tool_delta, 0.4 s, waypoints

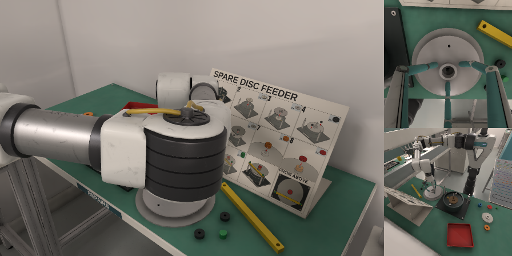R -42 595 681, 0 100 0, 37 0 -93, 64, tips 0 -37 199, 34 19 199, -35 20 199. Base. Camera 627, 0 51 86, 100 0 0

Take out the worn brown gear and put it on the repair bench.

R490473435500500500482t500505501i490495501m510495501 B500500500
